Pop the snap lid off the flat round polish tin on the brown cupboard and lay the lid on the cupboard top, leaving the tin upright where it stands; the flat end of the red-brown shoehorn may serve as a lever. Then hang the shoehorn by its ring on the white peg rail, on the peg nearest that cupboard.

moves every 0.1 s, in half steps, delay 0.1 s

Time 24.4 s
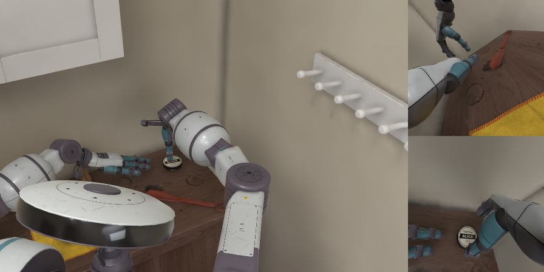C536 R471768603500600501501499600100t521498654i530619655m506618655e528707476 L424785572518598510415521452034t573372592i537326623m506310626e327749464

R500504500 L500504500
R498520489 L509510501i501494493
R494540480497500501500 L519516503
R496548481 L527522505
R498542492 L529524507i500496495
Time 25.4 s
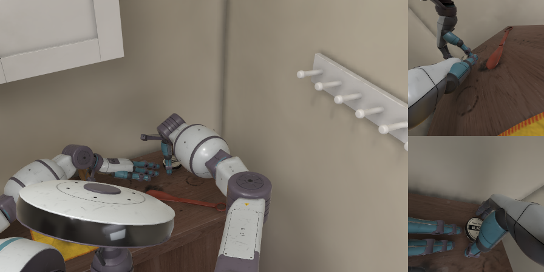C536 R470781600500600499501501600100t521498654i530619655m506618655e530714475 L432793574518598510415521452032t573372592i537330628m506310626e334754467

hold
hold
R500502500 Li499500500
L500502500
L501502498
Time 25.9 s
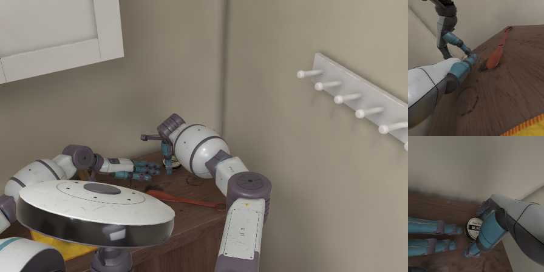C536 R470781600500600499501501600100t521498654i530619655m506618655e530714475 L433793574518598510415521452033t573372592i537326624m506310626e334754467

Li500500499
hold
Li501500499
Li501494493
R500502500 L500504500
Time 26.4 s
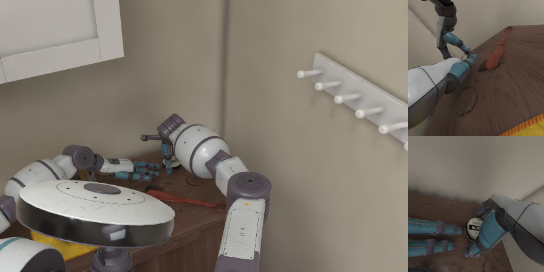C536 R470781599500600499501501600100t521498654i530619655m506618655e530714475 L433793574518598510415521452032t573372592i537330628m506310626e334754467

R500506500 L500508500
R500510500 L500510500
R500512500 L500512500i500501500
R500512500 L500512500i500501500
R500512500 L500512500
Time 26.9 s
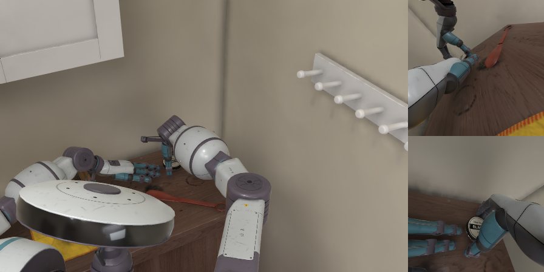C536 R470783599500600499501501600100t521498654i530619655m506618655e529715475 L433796574518598510415521452032t573372592i537328627m506310626e334755467

R500512500 L500512500i501494493
R500512500 L500512500
R500512500 L500512500i501494492
R500500500 L500496500i500500499
Li500498498
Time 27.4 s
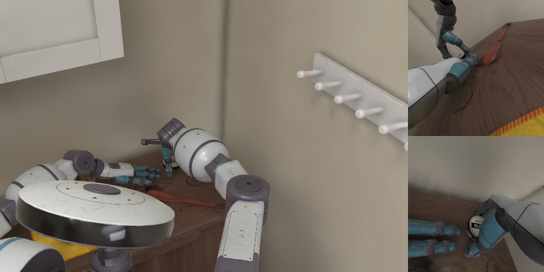C536 R470785599500600500501500600100t521498654i530619655m506618654e529716475 L433798574519598510415521452034t573372592i537325623m506310625e335756466

L501496503i500496495
Li500496495
Li500496495
hold
Rt500502500i500497500m500497500
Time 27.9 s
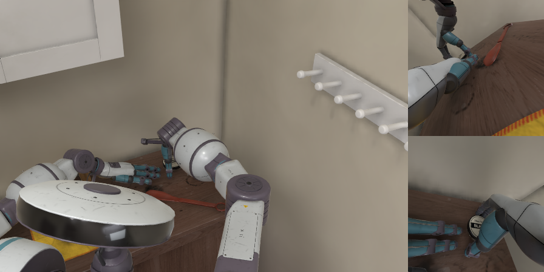C536 R470785599500600499501501600101t521498654i530619655m506619654e529716475 L433797574518598510415521452034t573372592i537324622m506310626e335755467

Rt500505500i500494500m500494500 L500502500
Rt500508500i500491500m500490500 Li501498497
Rt500510500i500490500m500489500 L498504499i501498497
Rt500510500i500489500m500488500
Rt500510500i500489500m500488500 L500504500i500498497
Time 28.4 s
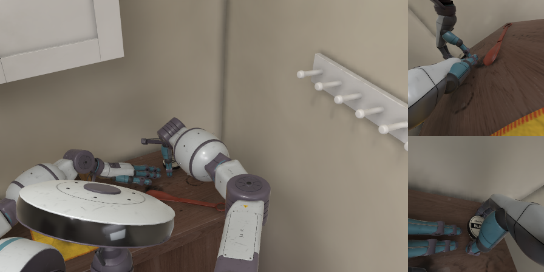C536 R470785600500600499501501600077t522509654i530606655m506607654e529716475 L433798574518598510415521452035t573372592i538323621m506310626e335756466

Rt500509500i500489500m500488500 L500504500i500498497
Rt500497500i500489500m500493500 Li500498497
R500502500t500501500i500499500m500499500 L498504499i500498497
Rt500514499i500496499m500499499 L498504499499502502500i500497496m500501500
Rt501527498i500492499m500497499 Li500498497m500501500
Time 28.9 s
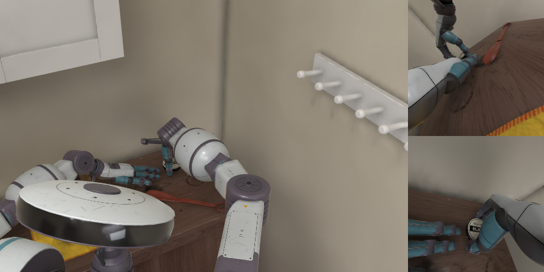C536 R470785599500600499501501600068t522510654i530598655m506600654e529716475 L432798574518598510415521452035t573372592i537324622m506309625e335756466

Rt501528497i500487498m500494499 L500504500m500501501
R500502500t501527496i500482497m500489498 Li501498496m500501502
R500504500i499481497m500488498 L500504500i501498496m500502502
Li501498495m500502502
Rt502526496m501488498 Lm500502502
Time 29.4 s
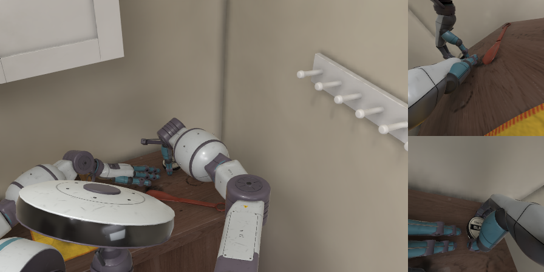C536 R470785599500600500501500600064t521515653i530598654m505600654e529716475 L432798574519598510415521452035t573372592i537323621m506310625e335756466

Li501498496m500502503
Li500499499
Rt501527496m501488498 Li500501502
Li500501502
Lm500503503
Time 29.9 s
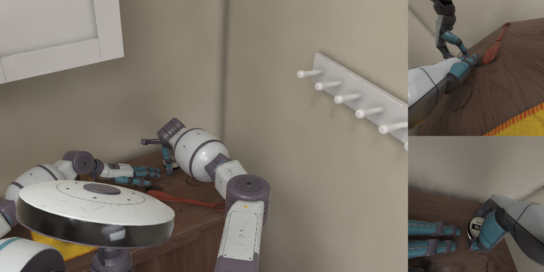C536 R470785599500600500501500600062t522516653i530596654m505599654e529716475 L432798574519598510415521452035t573372592i538323619m506310625e335756466

Rt501516498i500490499m501493499 L492502497
Rt500503500i500498500m500499500 L475496487m500503504
Rt500499500i500501500m500501500 L461486480
L459470479
R503498499i500501500m500502500 L463454484m500501501
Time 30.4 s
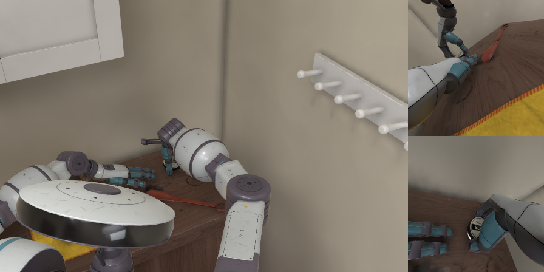C536 R470785599500600500501500600065t522513653i530597654m505600654e530716475 L426795570518598510415521452034t573372592i538323619m506312628e329753462

R509484501t500501500i500502500 L467448484m500499498
R512474500t500497500i500505500m500505500 L469448482m500498497
R508480498t500493500i500510500m500509500 L466446483
R502494497i499510500 L472452485
Rt500496500m501504500 L486474491
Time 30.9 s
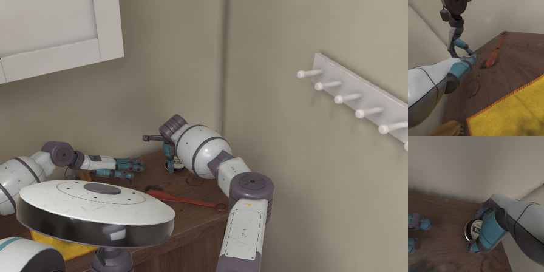C536 R472781599500600499501501600079t522508653i530606654m505609654e532714475 L418781565518598510414521452035t573372592i538323619m506311626e320746459

L496496500
L501502503
hold
hold
hold
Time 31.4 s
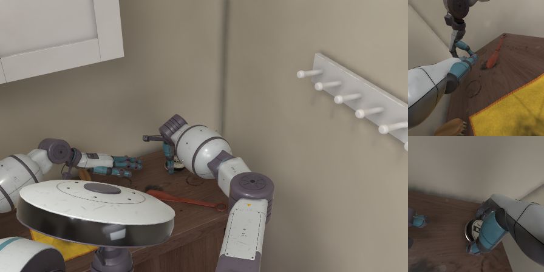C536 R471781599500600499501501600082t522506653i529609654m506610654e531714475 L417781565518598510414520452035t573372592i538323619m506311626e320745459

R501498498
L500500500
hold
hold
hold
R507500500t500504500i500496500m500497500
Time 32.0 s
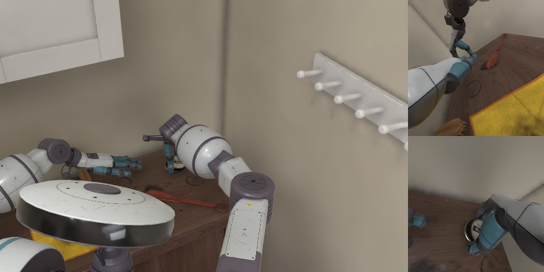C536 R472781599500600499501501600082t522506653i529609654m506610654e532714475 L417781565518598510414520452035t573372592i538323619m506311626e320745459

R514500500t500507500i500493500m500494500
R513500501t500510500i500490500m500491500
R504500500t500510500i500494500m500489500
Rt500499500i500499500m499500500 L500500500
Rt500503500i500499500m500501500
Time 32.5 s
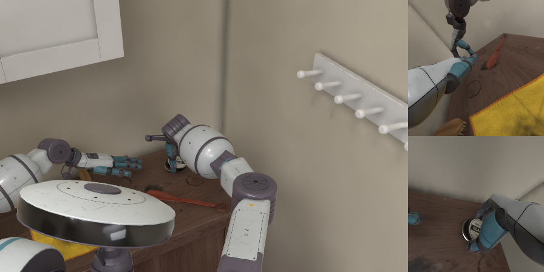C536 R474781599500600499501501600069t522512653i529601654m506603654e533714475 L417781565518598510414520452035t573372592i538323619m506311626e320745458

Rt500508500i500496500m500500499
Rt500512500i500494500m500497500
hold
Rt500511499i500493500m500495500 L500500500
R499502502
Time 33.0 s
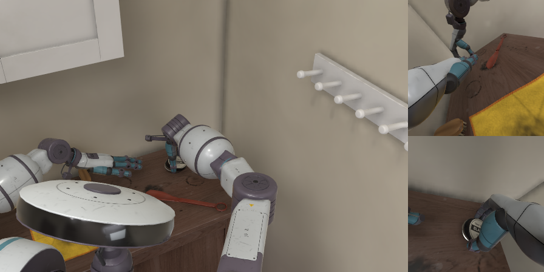C536 R474781599500600499501501600068t522514654i530601655m506604655e533714475 L417781565518598510414520452035t573372592i538323619m506311626e320745459

hold
hold
hold
R500478500
R501454498
R511442493
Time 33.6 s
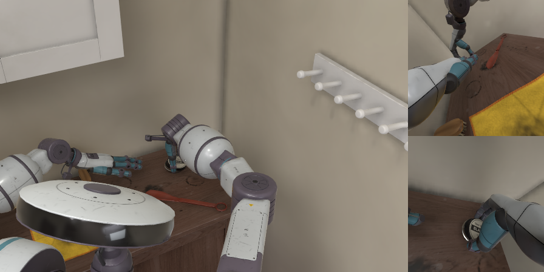C536 R474780599500600499501501600068t522514653i530600655m506603655e533713475 L417781565518598510414520452035t573372592i538323619m506311626e320745459

R526450481
R555468462
R576488447 L502500501
R583512444
R569526451
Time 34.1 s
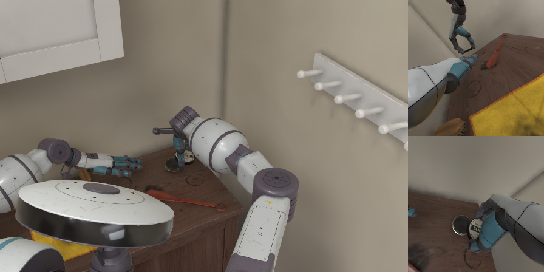C536 R484769592500600500502500600068t522514653i530600655m506603655e549707470 L417781565518598510414520452035t573372592i538323619m506311626e320745459

R543542470
R517550487
R504558498 L497502501
R500556500
R500534500
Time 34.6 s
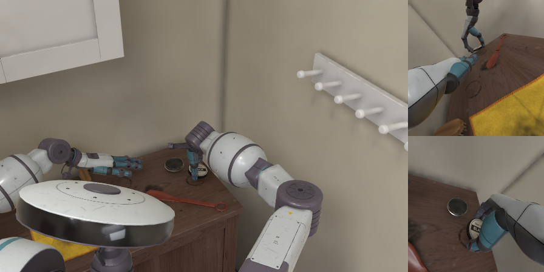C536 R494780585500600499501501600068t521514653i530600655m506603655e560712465 L417781565518598510414520452035t573372592i538323619m506311626e320745459

L501498498
R500500500
L500500500
hold
hold
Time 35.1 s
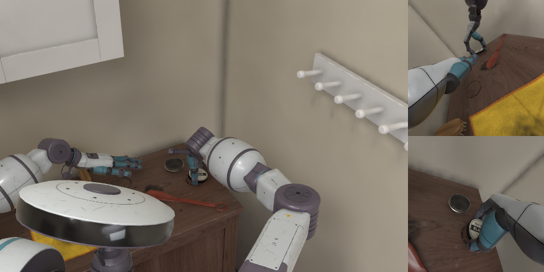C536 R494784585500600499501501600068t521514653i530601655m506603655e559715465 L417780565518598510414520452035t573372592i538323619m506311626e320745458

Lt504502501i499502503m500501501
Lt521520512i494512513m499522517
Lt526554534i488523521m499586527
Lt503588553i487541528m501625489
Lt453609551i490532520m503605453
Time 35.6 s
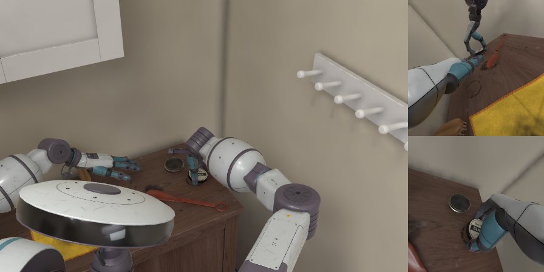C536 R494784585500600499501501600068t521514653i530600655m506603655e559715465 L417780565518598510414520452031t596404613i529339635m505366654e320745459

Lt426593529m502551446
Lt445554509i498511505
Lt469526497m501503491
Lt484513496m500500494
Lt487510496
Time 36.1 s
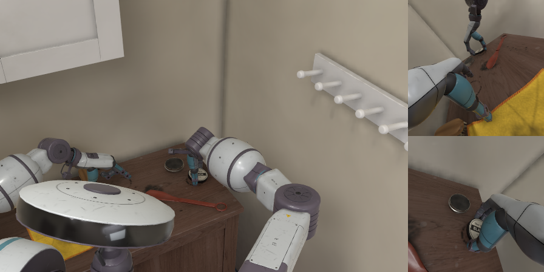C536 R494784585500600499501501600068t521514653i530601655m506603655e559715465 L417780565518598510414520452080t529508654i522369652m508446598e320745459

Lt491507497
Lt495504498
Rt501507500i500495500m501497500 Lt501492502i499509502
Rt500502500i500499500m500499500 Lt505486504i500512502
Rt500499500i500501500m500501500 Lt506485503i500514501
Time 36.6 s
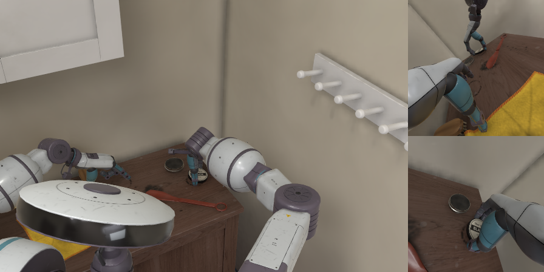C536 R494784585500600499501501600068t522514653i530601655m506603655e559715465 L417781565518598510414520452088t516518650i522372653m508445593e320745459

Lt504487502i500511500
Rt500499500i500501500m500501500 Lt502491501i500510500
Ri500501500m500501500 Li500510499
Rt500497500i500504500m500504500 Lt500496498i500511493
Rt500493500i500508500m500507500 Lt499494499i501511488
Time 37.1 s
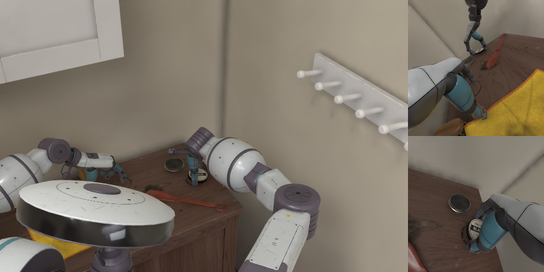C536 R494784585500600499501501600072t521511653i530602655m506605655e559715465 L417780565518598510414520452059t522499654i522393654m508445593e320745459

Rt500493500i500508500m500507500 Lt499491500i502510484
Rm500505500 Lt500491499i503509487
Rm500502500 Lt501490493i502509493
Rm500499500 Lt503489485i501503498
Lt502489481i500503499
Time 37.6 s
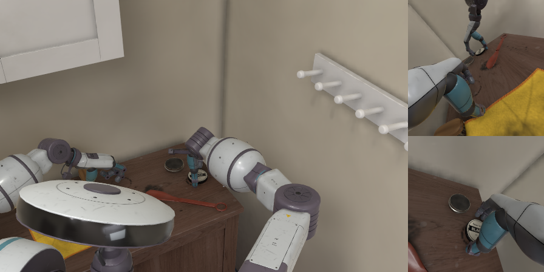C536 R494784585500600499501501600087t521504653i530611655m506613655e559715465 L417780565518598510414520452036t522485650i525412636m508445593e320745459

Lt501490486i500502499
Lt500491494i500502500
Lt500500503i501503500m500500499
Lt500497502i501507498m501500496
Lt500502499i500500499m501500500
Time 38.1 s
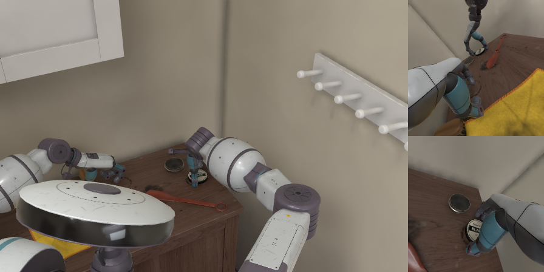C536 R494784585500600499501501600087t521504653i530611655m506612655e559715465 L417780565518598510414520452023t524473636i526415635m508445593e320745459

Lt500499497i499498501m500500501
Lt500498497
L508496498500496500500t501496498i500502500m499500500
L540478492497486501500t501492498i501508497m500500496
R500494500 L572458487495478504500t500499501i500499500m501500500
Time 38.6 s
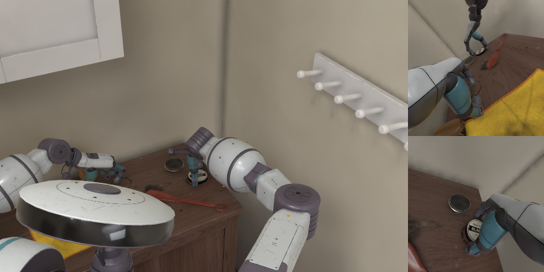C536 R494784585500600499501501600087t521504653i530611655m506612655e559715465 L418780565518598510415520452020t524471633i525415635m508445593e320745459

R501470498 L592450482494472506500t500501501m500500501
R505444496 L593454483496470507500e541500540
R516436482 L593462481497468505500e550506544
R530442464 L590468481495468504500
R549462441 L589480483494466506500
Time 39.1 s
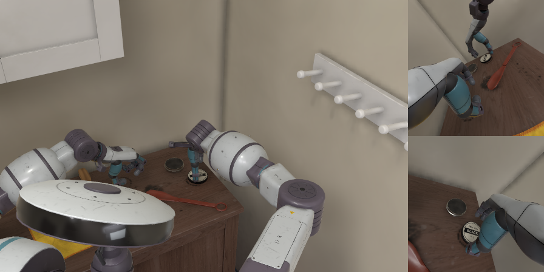C536 R496774583500600500502500600087t521504653i530611655m506612655e566709462 L441769561511599508431514429019t524470633i525414635m508445593e332747470

R564476425 L585486485494466506500
R572486416 L582496483494466506500
R572486416 L576506484493466507500
R570484416 L570518487495466508500
R570486416 L564526489495466508500e581518530
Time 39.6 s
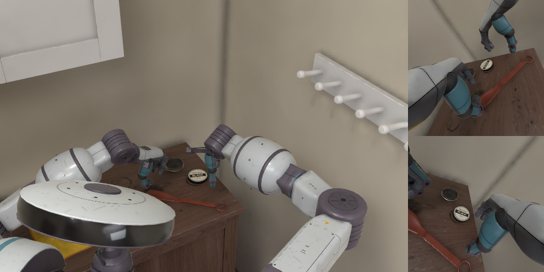C536 R513768563500600501502499600087t521504653i530611655m506611655e589706445 L462767557505600504456506410020t524470633i525414635m508445593e353753481

R570486416 L560538488494466506500e578520523
R572486416 L551538490494470506500
R571486415 L530528493497482505500
R570486416500498500500
R570486416 L498502499
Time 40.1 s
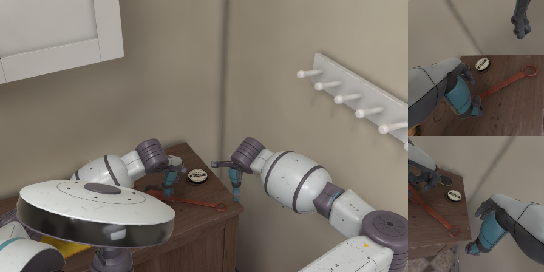C536 R532764541500600500501500600087t521504653i530611655m506611655e607704423 L474775555500600500479500402020t524470633i525414635m508445593e367757485

R571486415
R572486416
R571486417 L502502501
R571486417e537484398
R570486416
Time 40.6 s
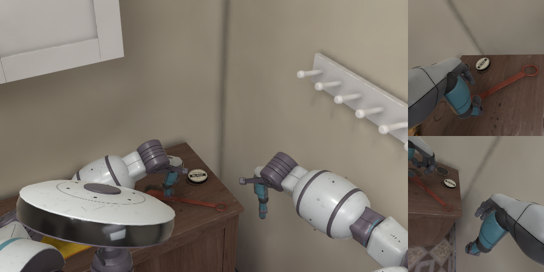C536 R551760520500600501501499600087t521504653i530611655m506611655e620701396 L474775555500600500478500402020t524470633i525414635m508445593e367757485

R571484415
R572486416
R571486417
R571486417 L500500500
R571484417
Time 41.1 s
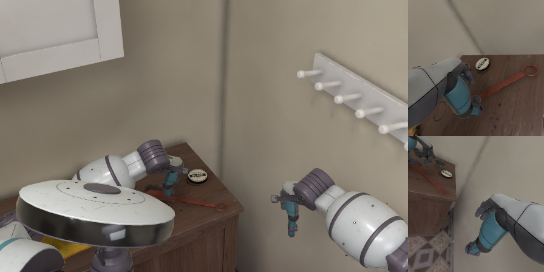C536 R568757500500600501501499600087t521504653i530611655m506611655e625700373 L474775555500600500478500402020t524470633i525414635m508445593e367757485

R570484416
R571484417
R564488425
R541492455500502500500
R514498485
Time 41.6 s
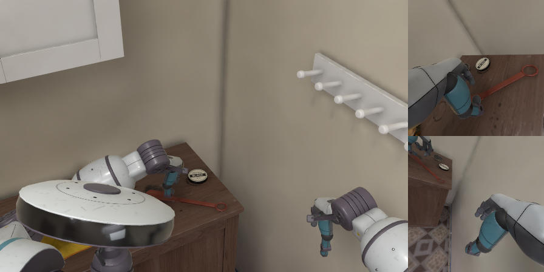C536 R587752477500600501501499600087t521504653i530611655m506611655e624698341 L474775555500600500478500402020t524470633i525414635m508445593e367757485

hold
L499502502
hold
R499500497
hold
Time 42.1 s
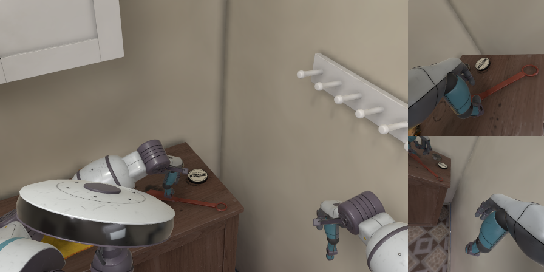C536 R588752477500600501501499600087t521504653i530611655m506611655e624698341 L474775555500600500478500402020t524470633i525414635m508445593e367757485

hold
L500504500
L503520502
L506536502
L506540502
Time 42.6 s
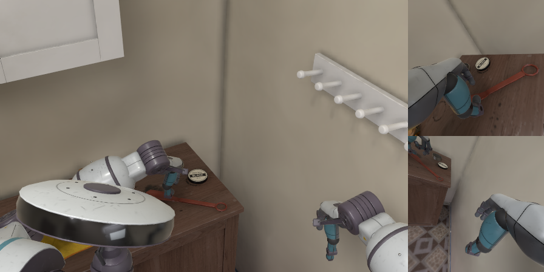C536 R588752477500600501501499600087t521504653i530611655m506611655e624698341 L474778555500600500478500402020t524470633i525414635m508445593e367758484

L505536503500502500500
L502532501
L500528500
L500516500
hold
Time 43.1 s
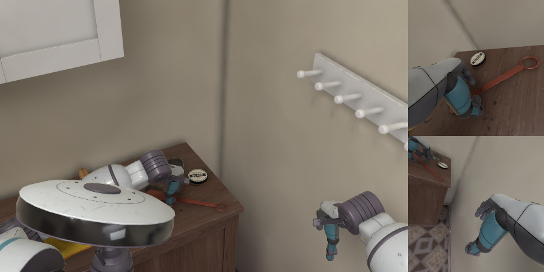C536 R588752477500600501501499600087t521504653i530611655m506611655e624698341 L475786556500600500478500403020t524470633i525414635m508445593e368761482

hold
hold
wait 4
L502504501
L502508501
L500512500
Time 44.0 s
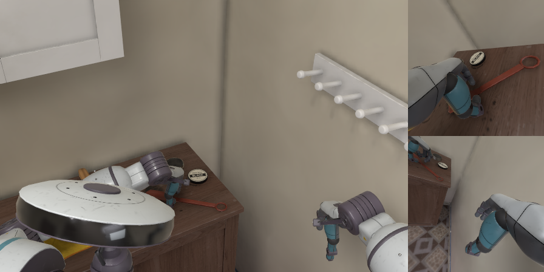C536 R588752477500600501501499600087t521504653i530611655m506611655e624698341 L475787556500600500478500403020t524470633i525414635m508445593e368762482

L498512499
L500512500
L500512500
L500500500
hold
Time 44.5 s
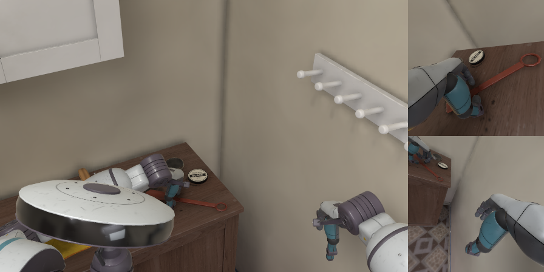C536 R588752477500600501501499600087t521504653i530611655m506611655e624698341 L475789556500600500478501403019t524470633i525414634m508445593e367763481

hold
hold
L501500498
hold
Lt500497500i500503500
Lt500495500i501505500
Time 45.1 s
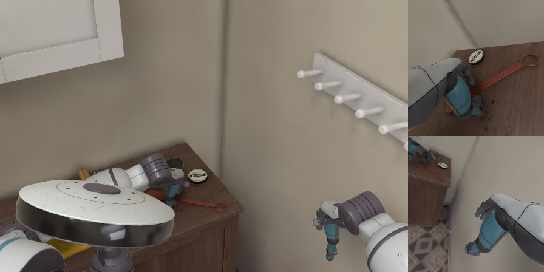C536 R588752477500600501501499600087t521504653i530611655m506611655e624698341 L475789556500600500478500403020t524470633i525414635m508445593e368763482

hold
Li501505500
Li500505500
Lt500499500i500505500
Lt500498500i500505500
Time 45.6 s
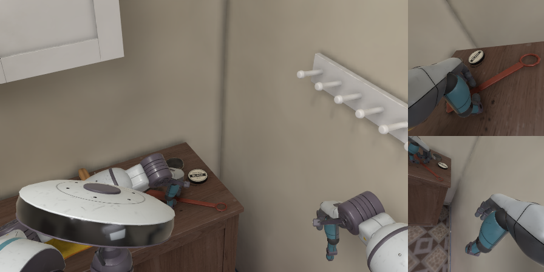C536 R588752477500600501501499600087t521504653i530611655m506611655e624698341 L475789556500600500478500403011t524465633i526421635m508445593e368763482

Lt500497500i501505500
Lt500497500i501505500
Lt500500499i500501499
L500502500t500498498i500503498m500500498
L500504500t500497498m501501496
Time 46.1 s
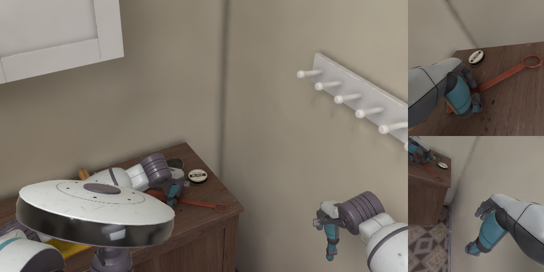C536 R588752477500600501501499600087t521504653i530611655m506611655e624698341 L475789556500600500478500403008t524464634i527425636m508445593e368763482

L500504500t500494498i501506498
L500504500m500500496
Lt501493498m500500496
Li501507497m500500496
Lt501492498m500500496
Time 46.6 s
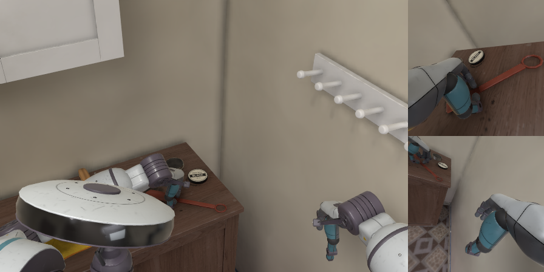C536 R588752477500600501501499600087t521504653i530611655m506611655e624698341 L475789556500600500478500403007t524463633i527425635m509446586e368763481

hold
Lt501491497i502509496m500500496
L500506500
hold
L500498500m500499498
